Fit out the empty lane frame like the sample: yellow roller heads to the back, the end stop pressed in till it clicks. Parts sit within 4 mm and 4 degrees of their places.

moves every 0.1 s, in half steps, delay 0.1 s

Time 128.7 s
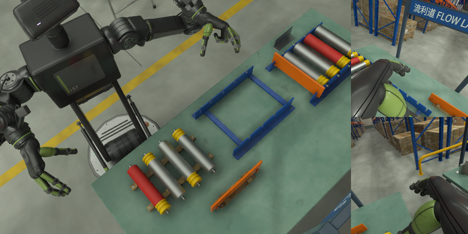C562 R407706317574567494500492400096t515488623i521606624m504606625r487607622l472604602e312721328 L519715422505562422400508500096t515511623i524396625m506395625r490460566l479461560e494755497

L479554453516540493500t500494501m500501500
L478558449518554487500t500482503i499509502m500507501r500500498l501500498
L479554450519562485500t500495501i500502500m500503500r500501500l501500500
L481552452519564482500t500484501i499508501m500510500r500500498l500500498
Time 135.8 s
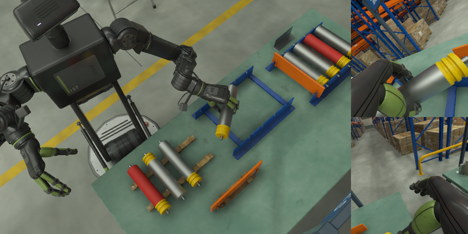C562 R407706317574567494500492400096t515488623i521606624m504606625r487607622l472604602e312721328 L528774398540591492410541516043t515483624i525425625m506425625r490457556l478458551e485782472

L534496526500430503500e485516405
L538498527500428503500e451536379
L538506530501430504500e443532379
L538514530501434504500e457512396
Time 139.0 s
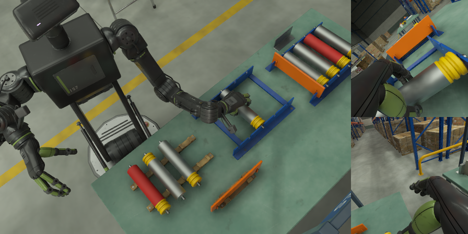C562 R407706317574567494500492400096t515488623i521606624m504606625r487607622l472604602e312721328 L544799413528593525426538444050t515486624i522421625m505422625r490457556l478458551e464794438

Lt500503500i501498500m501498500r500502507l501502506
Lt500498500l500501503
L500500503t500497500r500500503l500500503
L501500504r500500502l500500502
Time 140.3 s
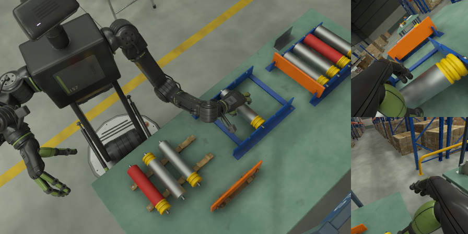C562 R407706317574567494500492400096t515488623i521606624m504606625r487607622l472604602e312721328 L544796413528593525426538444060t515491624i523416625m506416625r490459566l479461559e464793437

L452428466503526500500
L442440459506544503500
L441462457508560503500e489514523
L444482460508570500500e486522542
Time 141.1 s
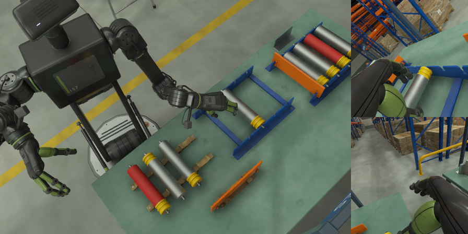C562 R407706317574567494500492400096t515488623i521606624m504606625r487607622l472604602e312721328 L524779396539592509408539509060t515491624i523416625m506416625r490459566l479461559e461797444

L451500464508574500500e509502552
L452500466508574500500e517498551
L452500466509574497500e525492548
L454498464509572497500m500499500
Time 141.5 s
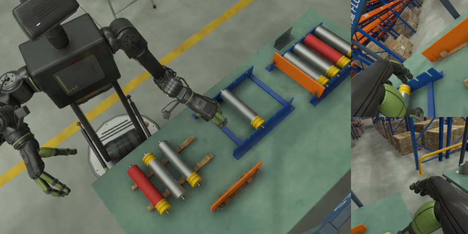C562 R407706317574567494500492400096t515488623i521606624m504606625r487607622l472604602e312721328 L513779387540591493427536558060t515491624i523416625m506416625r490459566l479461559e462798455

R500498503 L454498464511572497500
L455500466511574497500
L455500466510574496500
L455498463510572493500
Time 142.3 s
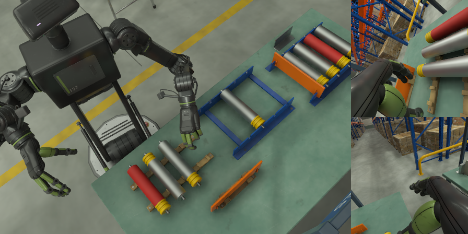C562 R407706317574567494500492400096t515488623i521606624m504606625r487607622l472604602e312721328 L492779370527592471523523595061t515491624i523416626m506415625r490459566l479461559e481786464

L449506457507570487500e524476448
L449514457504558487500
L452524460501542490500
L463528471500526494500
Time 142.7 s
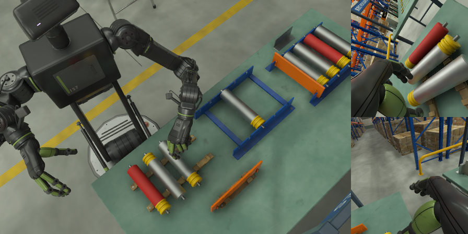C562 R407706317574567494500492400096t515488623i521606624m504606625r487607622l472604602e312721328 L482781360520591464567514573061t515491624i523416626m506415625r490459566l479461559e486781454

L482526487
L494516497500502500500
L499506501
hold
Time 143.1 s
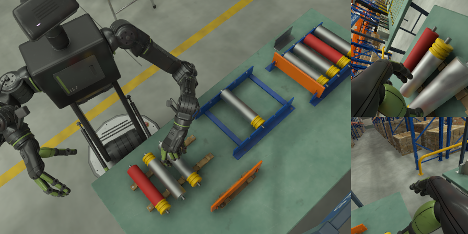C562 R407706317574567494500492400096t515488623i521606624m504606625r487607622l472604602e312721328 L476787356518591463576512564061t515491624i523416626m506415625r490459566l479461559e485782450

hold
hold
hold
L504512501499500501500
L510528501500500503500
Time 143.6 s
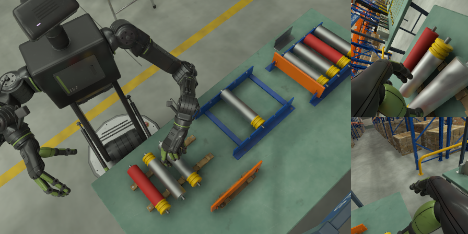C562 R407706317574567494500492400096t515488623i521606624m504606625r487607622l472604602e312721328 L477787355518591462575512564061t515491624i523416625m506415625r490459566l479461559e485782450

L507540501
L501546501t500499500
L499544501t500491500i500504500m500504500r500500499
L499536501t500495500m500505500
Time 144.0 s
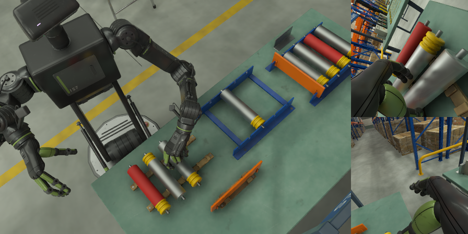C562 R407706317574567494500492400096t515488623i521606624m504606625r487607622l472604602e312721328 L478798355517591463575513565058t515489624i523416626m506416625r490459566l479461559e482785454

L499524501t500495500i500505500m500505500
L499512501t500496500i500505500m500505500
Li500505500m500505500
L499500501t500501500i500505500m500505500
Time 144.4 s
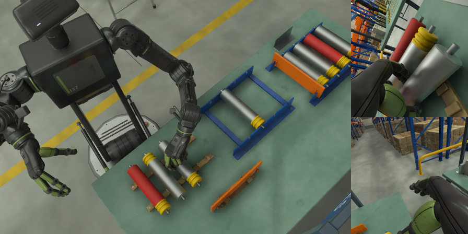C562 R407706317574567494500492400096t515488623i521606624m504606625r487607622l472604602e312721328 L478802355517591463575513565047t515484624i523422626m506422625r490459566l479461559e481786455

Lt501489499i500505500m500505499
Lt503469492i499514497m500513496r500500498l500500498
Lt505452481i498522494m500521492r500500497
Lt506450479i498524493m500523491l501500497
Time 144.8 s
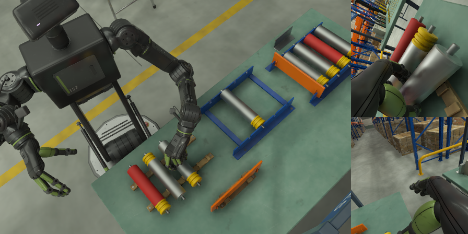C562 R407706317574567494500492400096t515488623i521606624m504606625r487607622l472604602e312721328 L478802355517591463575513565043t515482624i524424625m506424625r490459564l479461558e481786455

L500496503t506450478i497527492m499526490r500500497
L500488503r500500497l501500498
L499476501l500500498
L500452500i498527492r500500497l500500498
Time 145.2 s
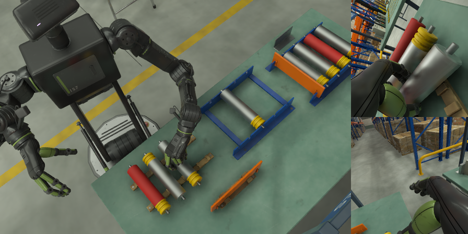C562 R407706317574567494500492400096t515488623i521606624m504606625r487607622l472604602e312721328 L478801356517591463575512565043t516482624i523424625m505424625r490460561l479461555e481786455

L501430504e516484479
L511410514t503450477m500524491r500499497l500499498e523476480
L525406528
L551428546
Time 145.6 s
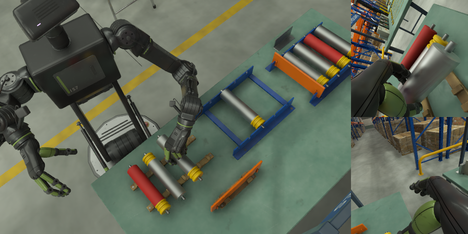C562 R407706317574567494500492400096t515488623i521606624m504606625r487607622l472604602e312721328 L480786357516591463575513565043t517482624i524424625m506424625r491459558l479460553e484783452

L567454560r499499498l500499499
L577474570
L579488571
L581494571e511484554
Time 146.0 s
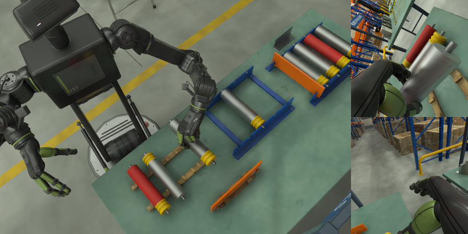C562 R407706317574567494500492400096t515488623i521606624m504606625r487607622l472604602e312721328 L494778370516591462575513565043t517482624i524424625m506424625r490458556l478459552e491776460

L580496570t502450477r500499499l500499499
L580496570
L579496571500500497500
L579498571
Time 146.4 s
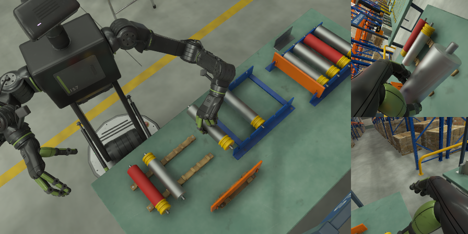C562 R407706317574567494500492400096t515488623i521606624m504606625r487607622l472604602e312721328 L512778385517591462575513565043t516482624i524424625m506424625r490457556l478458551e493772472

L574502567501500499500
L563510556
L549516544
L527518527
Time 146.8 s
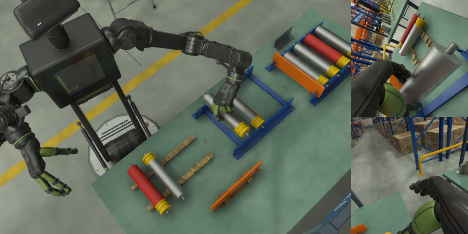C562 R407706317574567494500492400096t515488623i521606624m504606625r487607622l472604602e312721328 L529781400517591462575513564043t516482624i524424625m506424625r490457555l478458551e494768479

L510514513
L499506504
hold
hold
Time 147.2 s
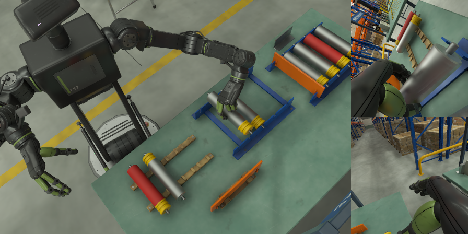C562 R407706317574567494500492400096t515488623i521606624m504606625r487607622l472604602e312721328 L530784401517591462575512565043t515482624i524424625m506424625r490457555l478458551e493769480

hold
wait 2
L496492499
hold
L494492500
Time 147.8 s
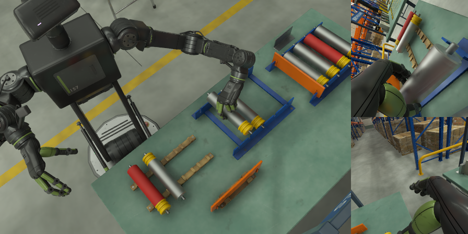C562 R407706317574567494500492400096t515488623i521606624m504606625r487607622l472604602e312721328 L530784401517591463575512565043t515482624i524424625m506424625r490457555l478458551e494769480

hold
hold
hold
L503502503
L506512503499500499500
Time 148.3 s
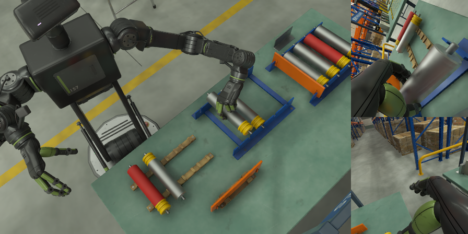C562 R407706317574567494500492400096t515488623i521606624m504606625r487607622l472604602e312721328 L530784401517591463575512565043t515482624i524424625m506424625r490457555l478458551e494769480

L503524503
L499530501
L496534501
L496534501
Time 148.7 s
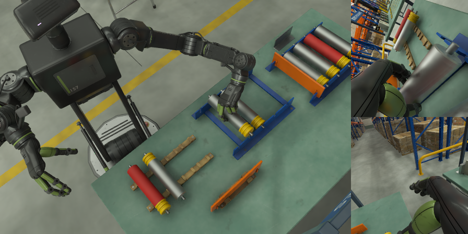C562 R407706317574567494500492400096t515488623i521606624m504606625r487607622l472604602e312721328 L531790401518591462575512565043t515482624i524424625m506424625r490457555l478458551e492771480

L497528503
L499524501t501461487i498520495m500519494
L497516500t500486498i499507499m500507499
L497506500t500501500i500499500m500499500
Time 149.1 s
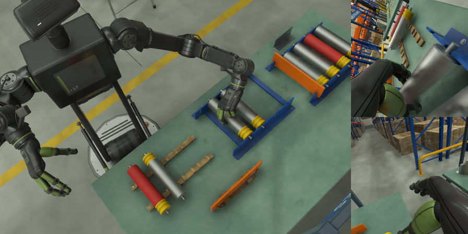C562 R407706317574567494500492400096t515488623i521606624m504606625r487607622l472604602e312721328 L531798401518591462575512565043t515482624i524424625m506424625r490457555l478458551e490774480

Lt500503500i500497500m500497500
Lt500504499i500495500m500495500
Lt500508499i500491500m500491500r500501504l500502503
Lt500505500i500495500m500495500l500501503
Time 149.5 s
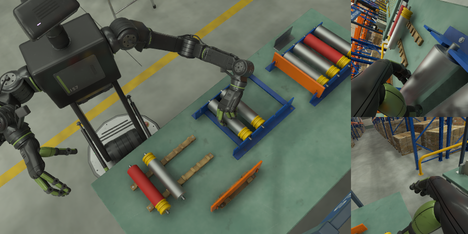C562 R407706317574567494500492400096t515488623i521606624m504606625r487607622l472604602e312721328 L531799401518591462575512565050t515486624i524421625m506421626r490457555l478458551e490774480

Lt500501500i500501500m500500499r500502507l501502506
Li500503500m500503500r500501504l501501503
L497500503t500498500l501502503
Lr500500502l501501503
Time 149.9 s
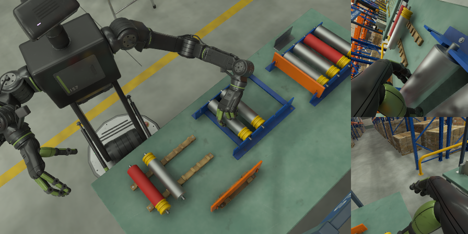C562 R407706317574567494500492400096t515488623i521606624m504606625r487607622l472604602e312721328 L531799401518591462575512565057t515490624i524418626m506417625r490460562l478460556e490774480

L499500501r500500502
Lr500500502l500500502
Lr500500502
hold
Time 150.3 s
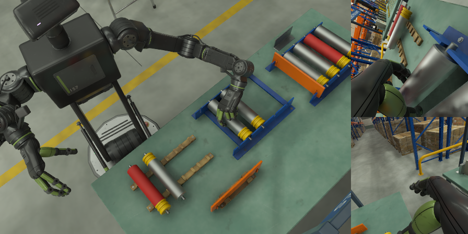C562 R407706317574567494500492400096t515488623i521606624m504606625r487607622l472604602e312721328 L531799401518591462575512565055t515488624i524418626m506418626r490460565l479461559e490774480

L499492501
L499482501
L499464501
L496442501
L483428491t500501500
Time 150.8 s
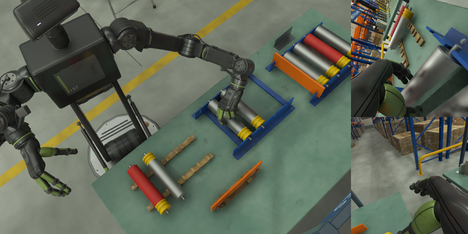C562 R407706317574567494500492400096t515488623i521606624m504606625r487607622l472604602e312721328 L532795401518591462575512565055t515488624i524418626m506418626r490460566l479461559e491773480

L463426474500502503500m500499500
L442440456503502509500t500502500i500499500
L427460440504502513500t500501500
L420482433506504517500t500502500i500498500m500498500
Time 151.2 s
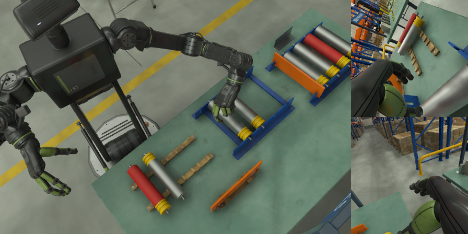C562 R407706317574567494500492400096t515488623i521606624m504606625r487607622l472604602e312721328 L525781396515592463576514564056t515489624i524418626m506418626r490460566l479461559e494769477

L416492431505506520500
L416494431505504520500t500502500i500498500m500498500
L416496431505504520500
L416498431504504518500t500502500i500498500m500499500
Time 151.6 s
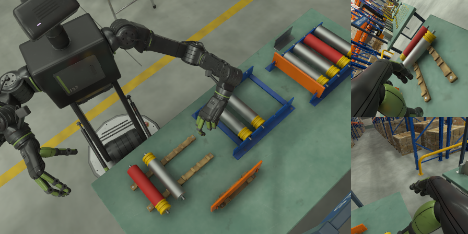C562 R407706317574567494500492400096t515488623i521606624m504606625r487607622l472604602e312721328 L507779381501594467575521563059t515490624i524416626m506416626r490460566l479461559e495771466

L416498431504504518500t500501500i500499500m500499500
L417496430505504520500
L419496431505506520500e475518423
L417500433504506518500
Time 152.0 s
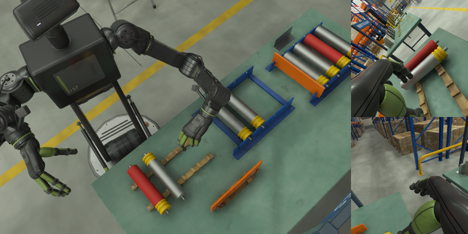C562 R407706317574567494500492400096t515488623i521606624m504606625r487607622l472604602e312721328 L489779365486595471573529561062t515492624i524415626m506415625r490460566l479461559e492775452

L417506433506504517500
L428516441504502513500
L442526453501502510500
L459528470
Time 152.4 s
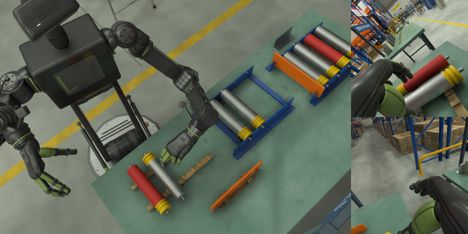C562 R407706317574567494500492400096t515488623i521606624m504606625r487607622l472604602e312721328 L470782349473593476571536560062t515492624i524415626m506415625r490460566l479461559e484779436

L480526486
L494518497
hold
hold
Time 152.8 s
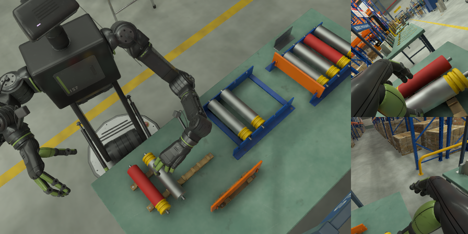C562 R407706317574567494500492400096t515488623i521606624m504606625r487607622l472604602e312721328 L466787346471593476571537560062t515492624i524415626m506415625r490460566l479461559e482781435

L500498503
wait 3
L501498504
hold
hold
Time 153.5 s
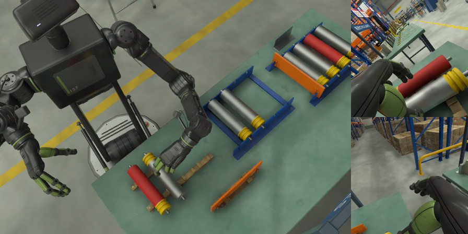C562 R407706317574567494500492400096t515488623i521606624m504606625r487607622l472604602e312721328 L466787346472593476571537560062t515492624i524415626m506415625r490460566l479461559e482781435

hold
L501510499501498501500
L500526494500496503500
L493542490
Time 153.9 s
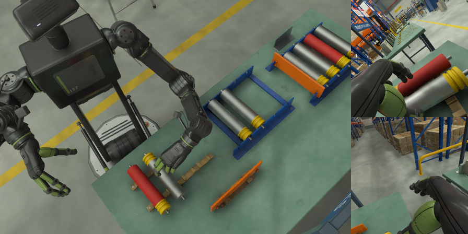C562 R407706317574567494500492400096t515488623i521606624m504606625r487607622l472604602e312721328 L466789346471593476570538561062t515492624i524415626m506415625r490460566l479461559e482781435

L489546489t500497500i500503500m500503500
L487544490t500490500i500504500m500504499
L486536491t500495500i500504500m500505500
L490524496t500495500i500505500m500505500
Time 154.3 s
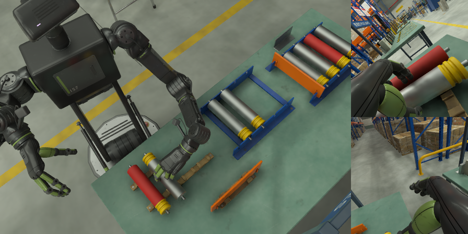C562 R407706317574567494500492400096t515488623i521606624m504606625r487607622l472604602e312721328 L464800343471592476569538561052t515485624i524418626m506419625r490460566l479461559e478784435

L496512499t500497500i500505500m500505500
L497504500500500500500i500505500m500505500
L499500501t500501500i500505500m500501500
Lt501488499i499506499m500505499
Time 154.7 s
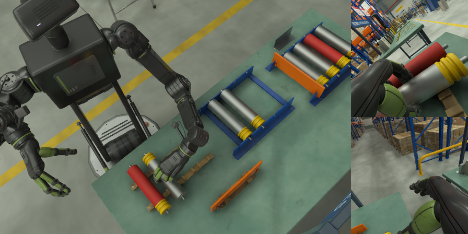C562 R407706317574567494500492400096t515488623i521606624m504606625r487607622l472604602e312721328 L463802342471592476569538561047t515485624i524423626m506422625r490460566l479461559e477785435

Lt503468492i498515497m500514496r500500497l500499498
Lt505452481i498523494m499522492l501500497
Lt505451479i498525493m499524491r500500497l501499497
L500496503t505450478i498528492m499526490r500500497l501499498
L499486501i497528492l501499498
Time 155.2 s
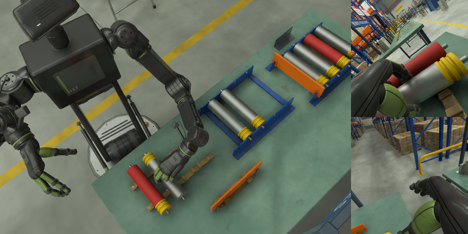C562 R407706317574567494500492400096t515488623i521606624m504606625r487607622l472604602e312721328 L463802342471593476569538561043t515481624i524424625m506423625r490460563l479461557e477785435

L499474501r500500497l500500498
L499448501i497527492l500500498
L501424504t506450477r500499497l500500498
L511402514500494500500
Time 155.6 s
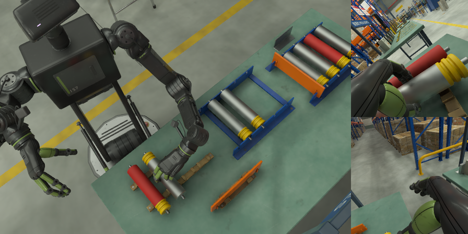C562 R407706317574567494500492400096t515488623i521606624m504606625r487607622l472604602e312721328 L463798342471593476569538561043t515482625i524424625m506424625r490460560l479460554e478784434

L524398524500486500500m499525491r500499498l500499498
L545414543499474501500
L565438560499462501500
L574466573499448501500r499499499l500499499e515512592
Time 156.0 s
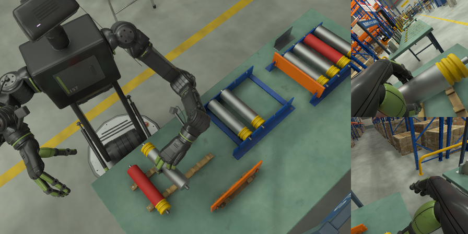C562 R407706317574567494500492400096t515488623i521606624m504606625r487607622l472604602e312721328 L468778347473592473562538568043t515482624i524424625m507424625r490459557l479459552e484779437

L577482576499436501500e501520603
L574492573499428501500
L573496568497426500500
L573496566497426500500e472520578
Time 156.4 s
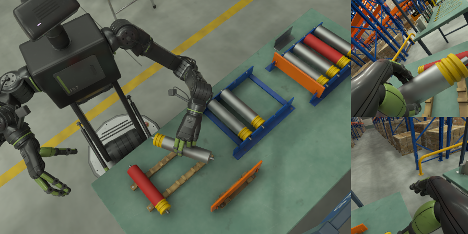C562 R407706317574567494500492400096t515488623i521606624m504606625r487607622l472604602e312721328 L487774364490592462520540590043t515482624i524424625m507424625r490458556l478458551e484784464

L574496567499426499500e464524561
L573496566500426500500e463526542
L574496567500426500500e463526525
L576496566500426500500
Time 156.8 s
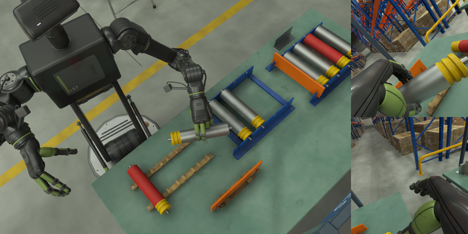C562 R407706317574567494500492400096t515488623i521606624m504606625r487607622l472604602e312721328 L502774376509591460477541588043t515482624i524424625m507424625r490458556l478458551e478787473

L574496564500424500500
L574496564500424500500
L574496564501424499500
L576496563503426500500
